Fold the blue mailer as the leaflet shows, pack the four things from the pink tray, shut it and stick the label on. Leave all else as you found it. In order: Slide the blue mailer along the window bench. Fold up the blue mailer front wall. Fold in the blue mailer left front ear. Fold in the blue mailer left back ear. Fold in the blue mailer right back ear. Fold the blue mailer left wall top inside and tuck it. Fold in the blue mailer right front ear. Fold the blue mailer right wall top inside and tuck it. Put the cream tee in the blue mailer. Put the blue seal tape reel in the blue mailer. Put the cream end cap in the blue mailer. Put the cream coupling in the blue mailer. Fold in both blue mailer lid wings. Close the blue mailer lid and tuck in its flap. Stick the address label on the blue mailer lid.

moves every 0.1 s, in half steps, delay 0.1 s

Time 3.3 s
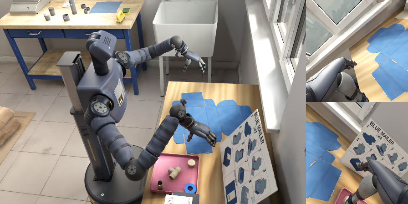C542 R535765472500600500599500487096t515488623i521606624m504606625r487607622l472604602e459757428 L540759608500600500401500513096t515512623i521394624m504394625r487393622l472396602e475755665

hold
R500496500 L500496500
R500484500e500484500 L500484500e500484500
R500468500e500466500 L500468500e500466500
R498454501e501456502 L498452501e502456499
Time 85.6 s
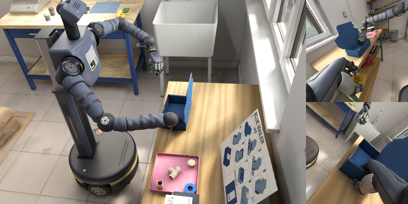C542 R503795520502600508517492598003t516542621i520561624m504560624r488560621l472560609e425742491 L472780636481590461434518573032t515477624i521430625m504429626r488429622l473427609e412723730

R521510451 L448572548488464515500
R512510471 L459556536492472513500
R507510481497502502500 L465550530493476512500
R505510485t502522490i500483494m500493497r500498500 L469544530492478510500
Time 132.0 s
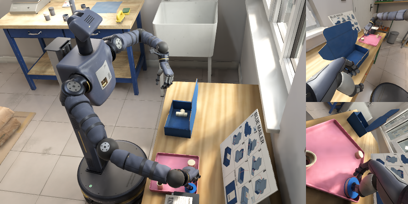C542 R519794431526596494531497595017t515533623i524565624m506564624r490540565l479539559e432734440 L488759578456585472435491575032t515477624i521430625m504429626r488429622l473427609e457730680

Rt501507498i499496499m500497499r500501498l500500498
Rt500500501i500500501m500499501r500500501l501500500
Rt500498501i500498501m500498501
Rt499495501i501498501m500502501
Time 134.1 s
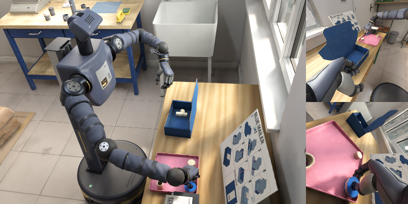C542 R519790432526596494531497595010t515536624i523560625m506560625r490541557l478541552e430732437 L488759578456585472435491575032t515477624i521430625m504429626r488429622l473427609e457729680

R485450529499498498500
R478456550500496500500r500502499
R467464574500494500500
R462468592502494499500
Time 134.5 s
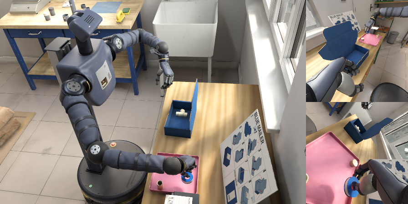C542 R514780442527596494529498596010t515536624i523560625m506560625r490543556l478541551e420731432 L488759578456585472435491575032t515477624i521430625m504429626r488429622l473427609e457730680

R458470601502492499500t502509497i499495498
R456470605501492502500t502511497i499494498m500495498e467490483
R456472605501492502500t502512496i499493498e480486487
R463472605502490499500
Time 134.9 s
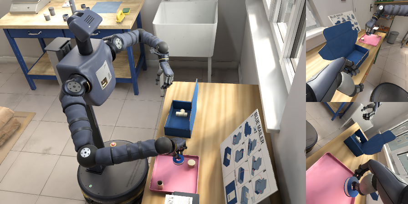C542 R505774464527596495524498597009t515536624i523560625m506560625r490543556l478541551e413730428 L488759578456585472435491575032t515477624i521430625m504429626r488429622l473427609e457730680

R473476606502490499500t502512496m500494498
R484484604501492502500
R501488604501492502500
R513492604500492500500t501510497i499494498m500496498
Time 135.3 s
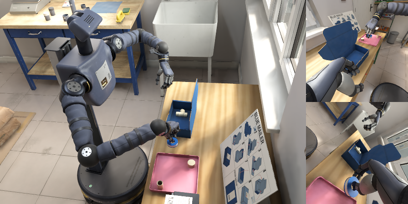C542 R502770487527596498517497598009t515536624i523560625m506560625r490543556l478541551e417731430 L488759578456585472435491575032t515477624i521430625m504429625r488429622l473427609e457730680

R527498604500492500500t501508498i499495499
R539504604502492499500e578510550
R547508601502492499500m500497499e576508555
R548512595500492500500t501510497e574510562
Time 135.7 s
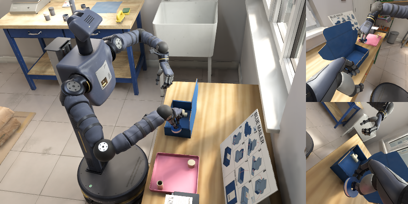C542 R510770510528596500511497599010t515535624i523560626m506560625r490543556l478541551e433733440 L488759578456585472435491575032t515477624i521430625m504429626r488429622l473427609e457730680

R540522579500494500500t502511496m500496498e559512557
R529532560t502512496i499493498m499495498
R518544536502498499500t502513496i499493497m499494498
R508554516t501510496i499494497m500495498
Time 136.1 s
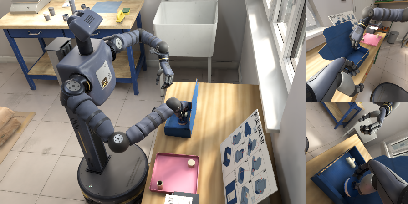C542 R517777524527596501508497600009t515536624i523560626m506560625r490543556l478541551e443737451 L488759578456585472435491575032t515477624i521430625m504429626r488429622l473427609e457730680

R502562503t501509497i499495498m500496498
R500560500t501508498m500497499
R500550500
R500540500
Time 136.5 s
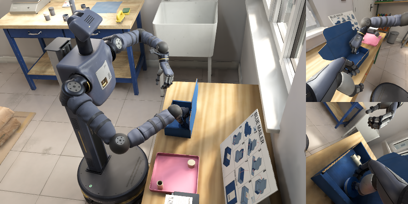C542 R517790525527596501508497600010t515535624i523560625m506560625r490543556l478541551e442743454 L488759578456585472435491575032t515477624i521430625m504429626r488429622l473427609e457730680

R500526500
R500514500499500498500t501507498i500496499m500497499
R499506498t500503499i500499499m500499499
Rt500499500i500501500m500501500
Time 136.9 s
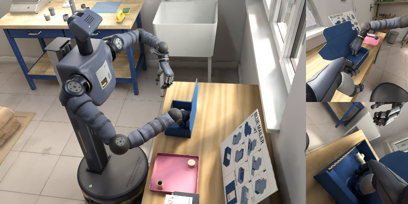C542 R517794525528596501508497600010t515535624i524560625m506560625r490543556l478541551e441744454 L488759578456585472435491575032t515477624i521430625m504429626r488429622l473427609e457730680

Rt500498500i500502500m500502500
R500500500t500497500i500503500m500503500
Rm500502500
Rt500496500i500502500m500502500r500499502l500499501
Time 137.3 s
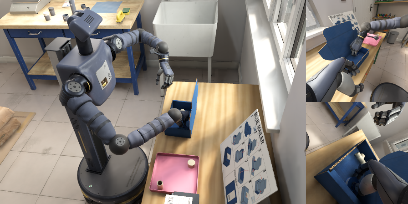C542 R517794524528596501508497600016t515532624i524563625m506563625r490543556l478541551e441745454 L488759578456585472435491575032t515477624i521430625m504429626r488429622l473427609e457730680

Rt500496500i500503500m500503500r500500504l501497503
Rm500502500r500499504l501498505
Rr500497504
Rr500497504l500500502
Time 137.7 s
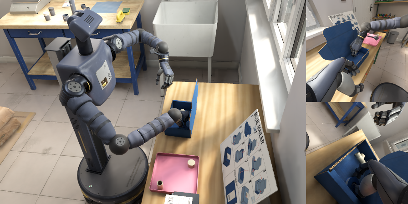C542 R517794524528596500508497600022t515529624i524566625m506566625r490541561l479539555e441745454 L488759578456585472435491575032t515477624i521430625m504429626r488429622l473427609e457730680

Rr500499504l500500502
Rr500501503
Rr500500502l501500502
Rr500500502
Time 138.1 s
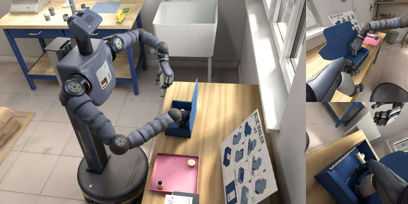C542 R517794524528596501508497600022t515529624i524566625m506566625r490540565l479539558e441744454 L488759578456585472435491575032t515477624i521430625m504429626r488429622l473427609e457730680

R500498500l500500502
R500488500
R500474500
R499454498
R499436498
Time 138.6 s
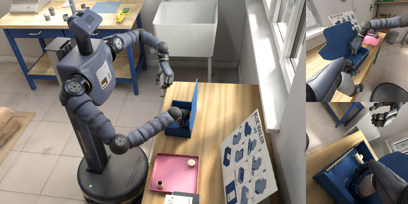C542 R517788524528596500508497600022t515529624i524566625m506566625r490540566l478539560e442742453 L488759578456585472435491575032t515477624i521430625m504429626r488429622l473427609e457730680

R493432490501500502500e504464481
R487440477501502504500t500497500i500502500m500503500
R477456453500506507500
R465470432501510509500t500496500i500503500m500503500
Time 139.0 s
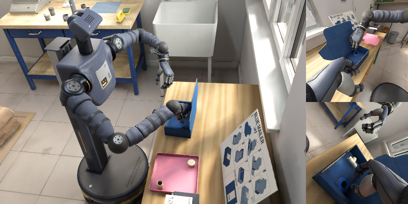C542 R514776519525597500510497599026t514526624i524567625m506568625r490540566l478539560e440736447 L488759578456585472435491575032t515477624i521430625m504429626r488429622l473427609e457729680

R457480411502512511500t501497500i500503500m500503500
R453490402503512512500t501497500i500503500m500503500
R465498399502514513500t500496500i500504500m500504500
R481504400502514513500
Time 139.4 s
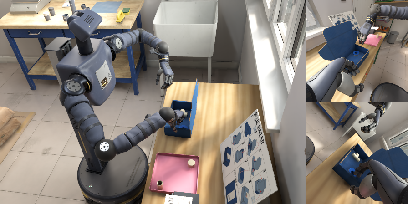C542 R505773499517598500520497598034t515523624i524571625m506572625r490540566l478539560e427733436 L488759578456585472435491575032t515477624i521430625m504429625r488429622l473427609e457729680

R505508401500514512500t500496500i500504500m500504500e474486479
R526514404502514513500t500497500e497486492
R547518407502514513500t500495500i500504500m500504500
R564522411500514512500t500497500
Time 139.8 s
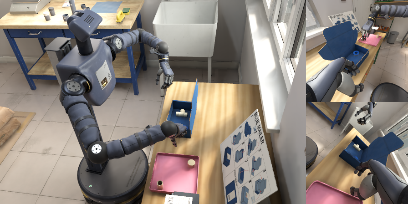C542 R509776477508600500531498595043t515518624i524576625m506576625r490540566l478539560e425731434 L488759578456585472435491575032t515477624i521430625m504429625r488429622l473427609e457730680

R570522416500512512500t500495500i500504500m500504500
R570522421499512510500i500503500
R549516444500510507500
R521508477
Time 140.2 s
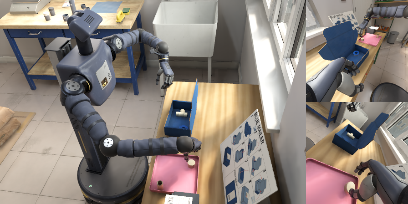C542 R522780461500600501539499592051t515514624i524579625m506580625r490540566l478539560e438730443 L488759578456585472435491575032t515477624i521430625m504429626r488429622l473427609e457730680

hold
hold
Rt500502500i500499500m500499500
R500510500500504500500
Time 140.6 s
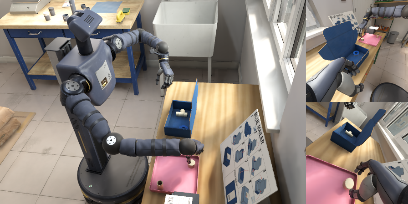C542 R523781461500600501539499592051t515514624i524579625m506580625r490540566l478539560e439730443 L488759578456585472435491575032t515477624i521430625m504429626r488429622l473427609e457730680

R500520500500510500500
R499530498500518500500
R499538498500520500500
R499540498500514500500
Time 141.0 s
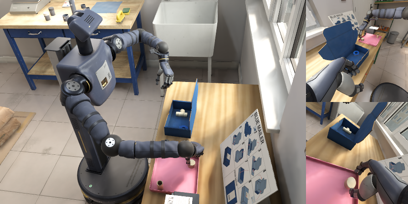C542 R522787460500600501549500587049t515515624i524579625m506579625r490540566l478539560e436733442 L488759578456585472435491575032t515477624i521430625m504429625r488429622l473427609e457730680

R501532502
R501522502t500505500i500498500m500497499r500500499l501500499
R500512500t500502500m500498500r500499500l501500500
R499506498t500505500i500498500m500497500r500500499
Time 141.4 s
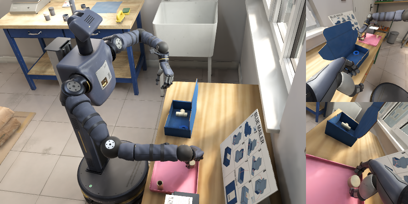C542 R523792460500600501551500586044t515518624i524577625m506577625r490540566l479539559e436735443 L488759578456585472435491575032t515477624i521430625m504429626r488429622l473427609e457730680

Rt500499500m500500501r500500501
hold
Rt500501500i500497500m500498500
Rt500504500i500498500m500497499r500500499
Rt500502500i500498500
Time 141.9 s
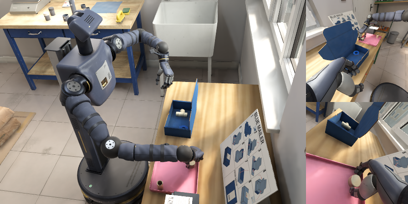C542 R523792460500600501551500586040t515520624i524575625m506575625r490540566l479539560e436735443 L488759578456585472435491575032t515477624i521430625m504429625r488429622l473427609e457730680

Rt500504500i500498500m500497500
Rt500502500i500497500
Rt500503500i500499500m500499500
Rt501508499i500496500m500496499r500500498l500501498
Rt501514497i499494499m500494498r500500497l500500497
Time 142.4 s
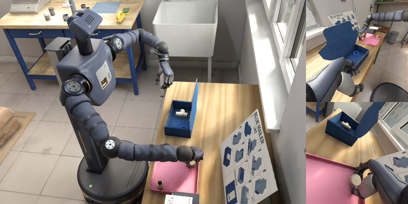C542 R523792460500600501551500586034t515523624i524572625m506572625r490540565l479539559e435735443 L488759578456585472435491575032t515477624i521430625m504429626r488429622l473427609e457730680

R500498500m500493498r500500497l501500497
Rt501513497i499492498m500492498r500500497l501500497
Rr500500497
Rt500513497r500500497l500500498
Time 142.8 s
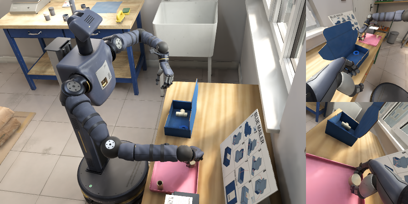C542 R523792460500600501551500586032t516524624i524571625m506571625r490540561l479539555e436735443 L488759578456585472435491575032t515477624i521430625m504429626r488429622l473427609e457730680

Ri499493499r500500497l500500498
hold
Rr500501498l500501498
R498498501
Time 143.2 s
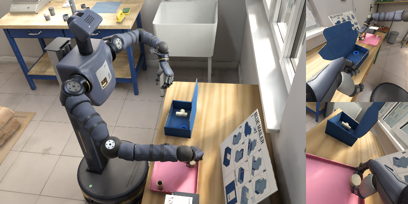C542 R523792460500600501551500586032t515524624i524571625m506571625r490540558l479540553e436735443 L488759578456585472435491575032t515477624i521430625m504429625r488429622l473427609e457730680

R498488501e497488492
R500478500r499501499l500501499
R498462504
R493450512
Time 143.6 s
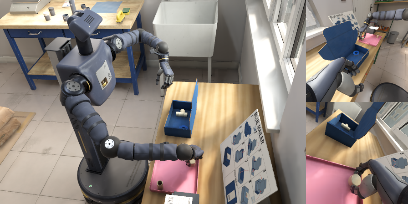C542 R522787461500600501551500586032t515524624i524571625m506571625r490541557l478541551e435733441 L488759578456585472435491575032t515477624i521430625m504429626r488429622l473427609e457730680

R478450529r500501499l500501499
R463456550500498500500
R447464573500496500500
R436470589500496500500
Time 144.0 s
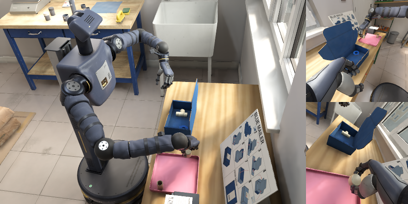C542 R515778471500600500550500587032t515524624i524571625m506571625r490542556l478542551e428731436 L488759578456585472435491575032t515477624i521430625m504429626r488429622l473427609e457730680

R432472597500494500500e467494479
R434472600501494502500e481490486
R447476601501494502500
R462482606501494502500
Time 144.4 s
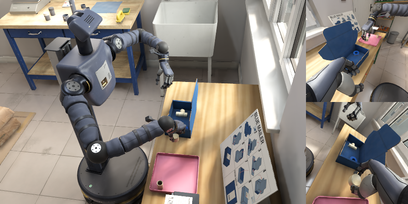C542 R502772493500600500547500588032t515524624i524571625m506571625r490542556l478542551e424730433 L488759578456585472435491575032t515477624i521430625m504429626r488429622l473427609e457730680

R484486611501494502500
R502492613503494501500
R515502607502496499500
R520510597500496500500e560508552
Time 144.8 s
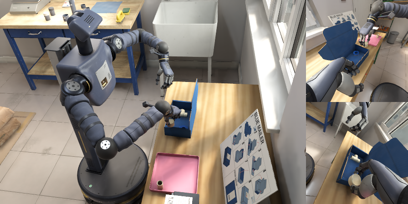C542 R501770517500600500543500590032t515524624i524571625m506571625r490542556l478542551e435732441 L488759578456585472435491575032t515477624i521430625m504429625r488429622l473427609e457730680

R518526572e546510544
R513540546502498499500
R505556523
R502562506
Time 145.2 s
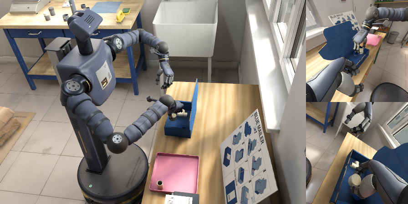C542 R504779528500600501542500591032t515524624i524571625m506571625r490542556l478542551e441736449 L488759578456585472435491575032t515477624i521430625m504429625r488429622l473427609e457730680

R500562500500500500500
R500554500
R500540500
R499528498499500498500t501510498i500495499m500495499r500501500
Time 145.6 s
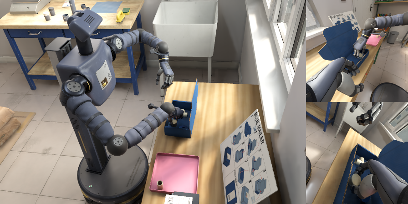C542 R504790528499600501542500591032t515524624i524571625m506571625r490542556l478542551e440741450 L488759578456585472435491575032t515477624i521430625m504429626r488429622l473427609e457730680

R499514498t500503500i500498500m500498500
Rt500499500i500501500m500501500r500499500
Rt500498500i500502500m500502500r500499500
Rt500497500i500504500m500503500
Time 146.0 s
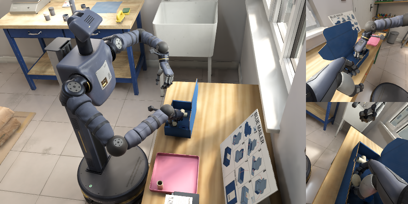C542 R504792528500600500542500591035t515522624i524572625m507573625r490542556l478542551e439742450 L488759578456585472435491575032t515477624i521430625m504429626r488429622l473427609e457730680

Rm500503500
Rt500498500m500501500r500500501l500499501
Rt500498500r500498503l501497503
Rt500496500i500502500m500502500r500499506l500499504
Ri500503500m500503500r500499504l500499503
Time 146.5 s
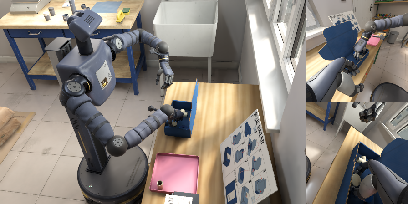C542 R504792528500600500542500591041t515519624i524575626m507575626r490540558l478540553e439742450 L488759578456585472435491575032t515477624i521430625m504429626r488429622l473427609e457730680

Rl501499505
Rr500500502l501499504
Rl501500504
Rr500500502l500500502
